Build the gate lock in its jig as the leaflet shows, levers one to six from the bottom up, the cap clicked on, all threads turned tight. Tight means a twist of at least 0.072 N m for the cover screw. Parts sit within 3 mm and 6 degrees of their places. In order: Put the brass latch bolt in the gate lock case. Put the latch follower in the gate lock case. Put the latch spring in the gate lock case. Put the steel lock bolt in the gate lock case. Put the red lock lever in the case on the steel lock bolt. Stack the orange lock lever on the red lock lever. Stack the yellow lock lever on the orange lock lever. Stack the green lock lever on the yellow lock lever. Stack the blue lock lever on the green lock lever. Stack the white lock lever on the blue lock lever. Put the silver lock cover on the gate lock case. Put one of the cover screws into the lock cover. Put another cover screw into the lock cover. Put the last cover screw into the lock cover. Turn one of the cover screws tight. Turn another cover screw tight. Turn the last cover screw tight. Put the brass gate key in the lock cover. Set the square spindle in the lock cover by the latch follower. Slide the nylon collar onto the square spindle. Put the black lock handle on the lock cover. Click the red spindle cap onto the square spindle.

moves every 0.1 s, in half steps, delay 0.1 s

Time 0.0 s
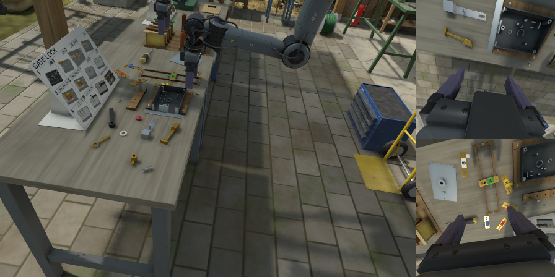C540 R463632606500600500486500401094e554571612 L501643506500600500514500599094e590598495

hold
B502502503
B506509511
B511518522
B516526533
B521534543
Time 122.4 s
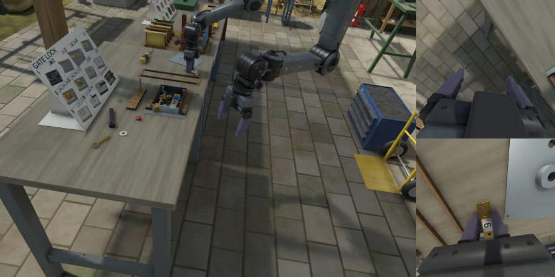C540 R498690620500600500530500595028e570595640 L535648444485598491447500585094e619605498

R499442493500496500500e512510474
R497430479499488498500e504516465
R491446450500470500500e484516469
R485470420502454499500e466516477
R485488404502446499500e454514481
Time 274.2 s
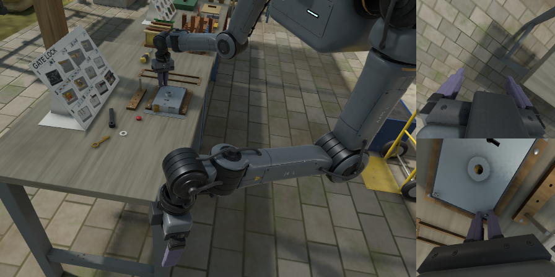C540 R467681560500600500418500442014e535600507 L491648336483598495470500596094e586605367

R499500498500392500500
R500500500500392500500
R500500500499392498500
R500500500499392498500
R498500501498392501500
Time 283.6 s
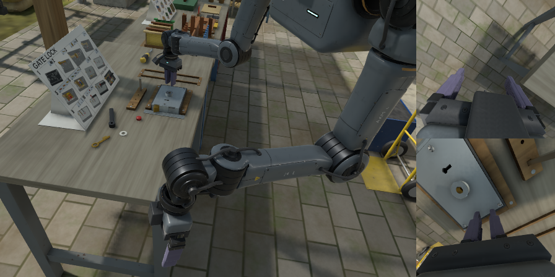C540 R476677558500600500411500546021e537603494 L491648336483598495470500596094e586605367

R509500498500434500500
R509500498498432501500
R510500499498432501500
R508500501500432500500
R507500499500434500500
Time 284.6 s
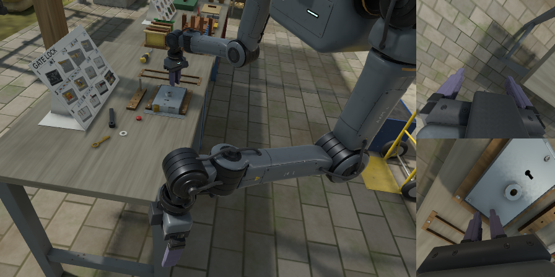C540 R481677557500600500433500426021e545603498 L491648336483598495470500596094e586605367

R511500501500432500500e510498518
R510500499500432500500
R507500499500432500500
R507500499500434500500
R509500498500434500500
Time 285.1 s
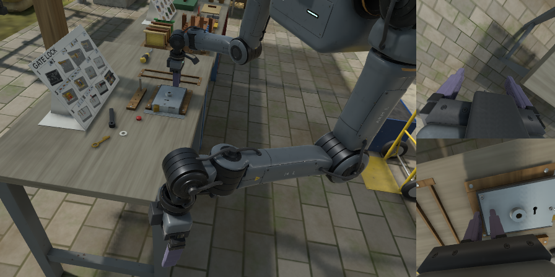C540 R484677557500600500492500400021e548603503 L491648336483598495470500596094e586605367

R509500498500432500500
R510500499500432500500
R508500501500434500500
R510500499499434498500
R509500498499432498500
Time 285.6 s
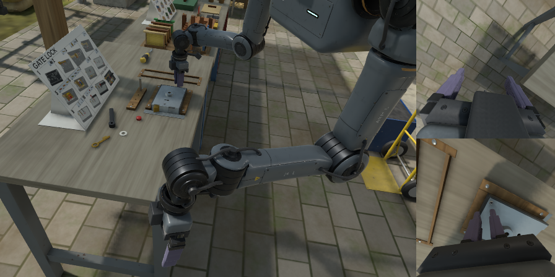C540 R486676557500600501554501416021e551601511 L491648336483598495470500596094e586605367

R507500499498432501500
R510500499498434501500
R510500499500434500500
R509500498500432500500e516482534
R510498499500434500500e515482529
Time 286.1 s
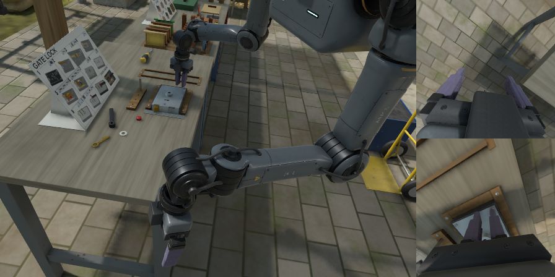C540 R489677556500600500594500466021e556596522 L491648336483598495470500596094e586605367

R510498499500434500500e515480532
R508500501500432500500e513480533
R507500499500432500500
R509500498498434501500
R510500499498436501500
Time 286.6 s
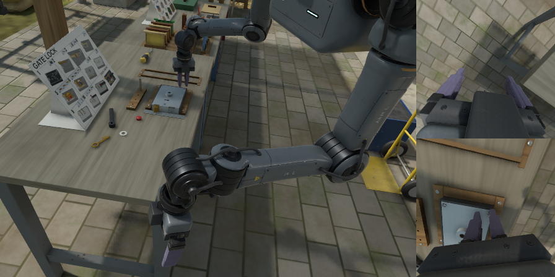C540 R491676556500600500595500530021e560590531 L491648336483598495470500596094e586605367

R508500501500440500500
R504498499500452500500e506486516
R502498499500468500500
R504500499500484500500
hold
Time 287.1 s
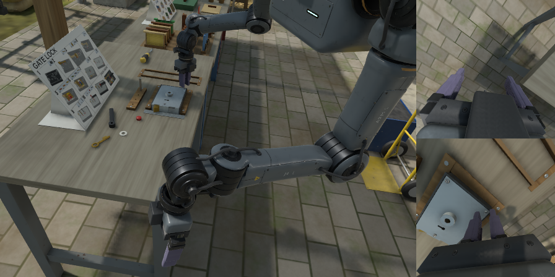C540 R493676556500600500569500572021e562585537 L491648336483598495470500596094e586605367

hold
hold
hold
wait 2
R499510498
R499518498
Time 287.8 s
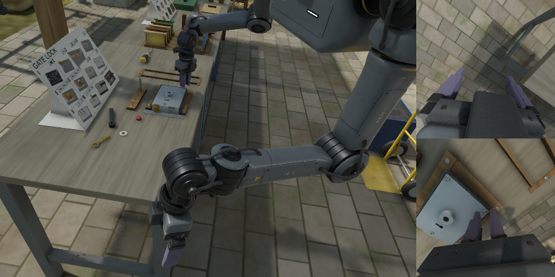C540 R493676556500600500568500573021e562585538 L491648336483598495470500596094e586605367

R499520498
R498518501
R500512503
R500504500
hold
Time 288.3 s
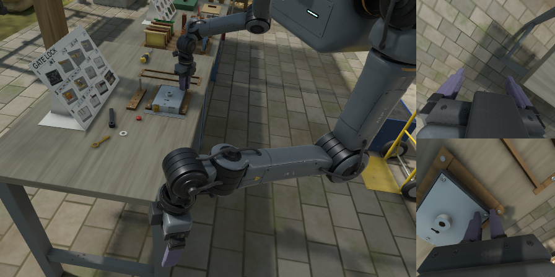C540 R493681556500600500568500573021e561586537 L491648336483598495470500596094e586605367

R500500500500500500479
hold
hold
hold
hold
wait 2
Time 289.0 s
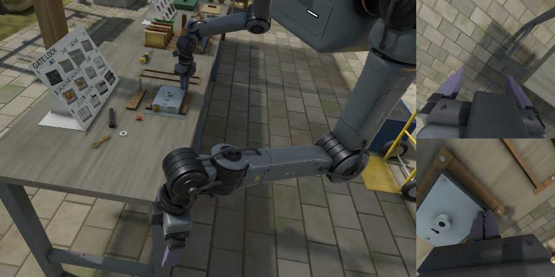C540 R493681556500600500568500573008e561586537 L491648336483598495470500596094e586605367

hold
R500500500500546500500
R499500498500592500500e502534453
R499500498500608500500
R499500498500608500500e495538440
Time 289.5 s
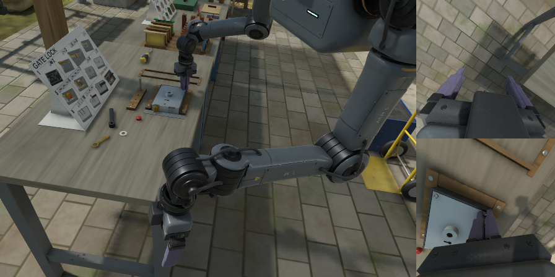C540 R493681556500600500593500537008e561589532 L491648336483598495470500596094e586605367

R499500498498608501500
R499500498498610501500e487534434
R499500498500610500500
R499500498500610500500
R499500498498610501500
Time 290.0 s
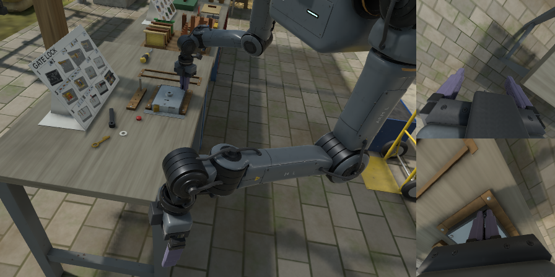C540 R493681556500600501579500438008e559599515 L491648336483598495470500596094e586605367

R499500498498608501500
R499500498500608500500
R499500498499610498500
R499500498498610501500
R499500498498608501500
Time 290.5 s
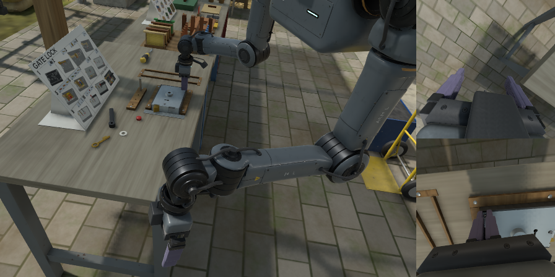C540 R493681556500600500486500401008e554603500 L491648336483598495470500596094e586605367

R499500498498608501500
R499500498498610501500
R499500498500610500500
R499500498500608500500
R499500498498610501500
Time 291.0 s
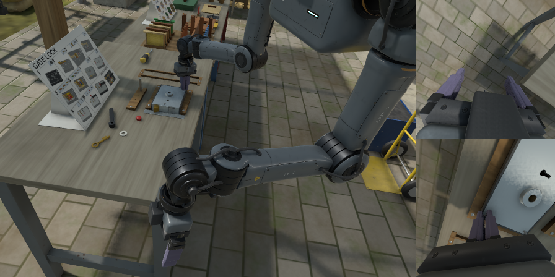C540 R493681556500600500407500462008e551605490 L491648336483598495470500596094e586605367

R499500498498610501500
R499498498500608500500
R499498498500608500500
R499498498500610500500
R500498500500610500500
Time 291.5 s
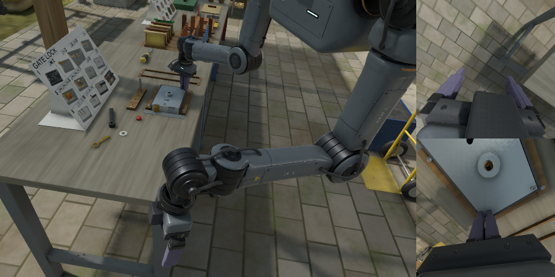C540 R493681556500600500421500561008e545605486 L491648336483598495470500596094e586605367

R500498500498608501500
R500498500498610501500
R500498500500610500500
R500498500500610500500
R500498500500610500500e449488497
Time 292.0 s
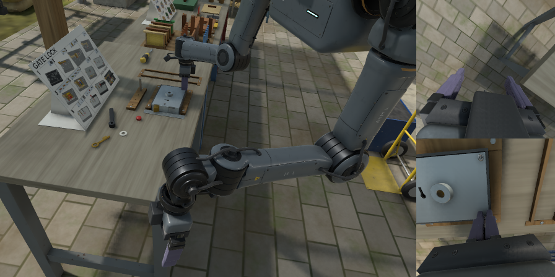C540 R493681556500600500513500599008e535603484 L491648336483598495470500596094e586605367

R500498500500610500500
R500498500500610500500
R500498500500608500500e435476499
R500498500500608500500
R500498500500602500510
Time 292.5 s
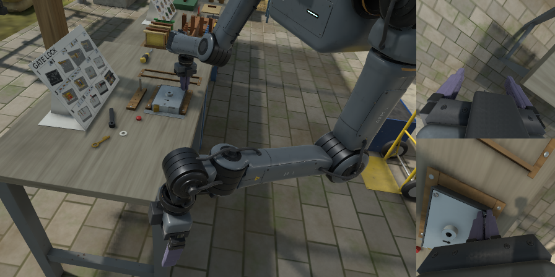C540 R493681556500600500592500539008e518598483 L491648336483598495470500596094e586605367

R500498500499564498506e466484503
R500498500499522498500
hold
R500498500500500500500
hold
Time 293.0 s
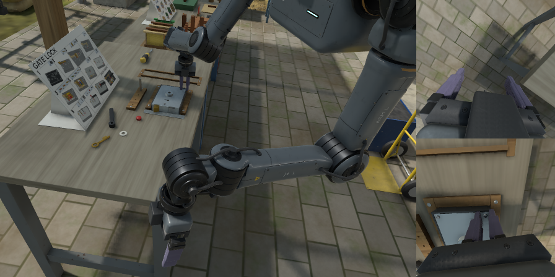C540 R493681556500600500600500501018e510595483 L491648336483598495470500596094e586605367

R501500502500492500500
R501500502500454500500
R500500500500412500500
R500500500500394500500e565528499
R500500500501390502500
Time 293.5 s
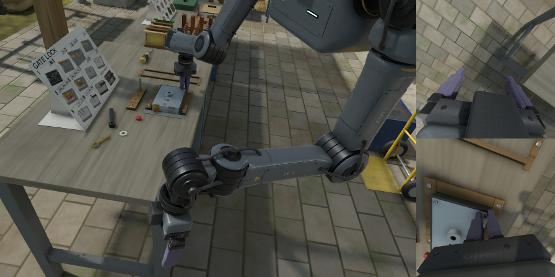C540 R493681556500600500590500544014e515597483 L491648336483598495470500596094e586605367

R501500502500390500500
R500500500500392500500
R498500501498392501500
R500500500498392501500
R500500500500392503500
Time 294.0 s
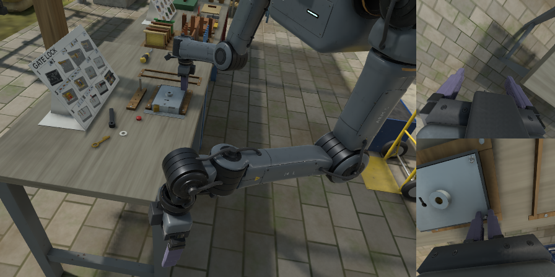C540 R493681556501600500506500600014e533603484 L491648336483598495470500596094e586605367

R500500500500392503500
R500500500500392500500
R498500501501392502500
R498500501500392503500
R500500500500392500500
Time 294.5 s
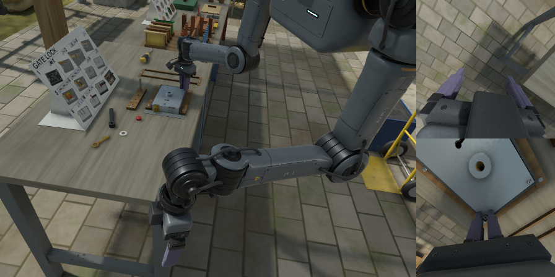C540 R493681556500600500417500556014e543604485 L491648336483598495470500596094e586605367

R500500500500392500500
R500500500500392500500
R500498500500392500500
R498498501498392501500e517500522
R498500501498392501500
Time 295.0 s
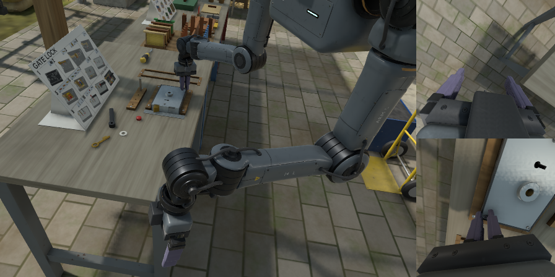C540 R493681556500600500410501456014e550605488 L491648335483598495470500596094e586605367

R500502500498392501500
R499500498500392500500
R499500498500392500500
R500500500500392500500
R500500500498390501500
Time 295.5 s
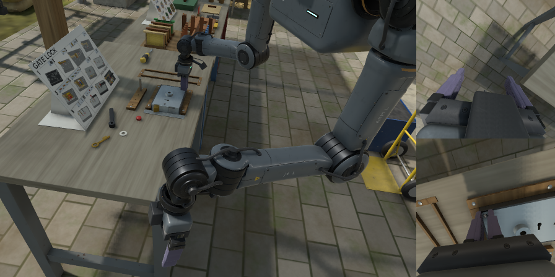C540 R493681556500600500492500400014e554604497 L491648336483598495470500596094e586605367

R500500500498392501500
R500500500500392500500
R500500500500392500500
R501500502500392500500
R500500500500392500500
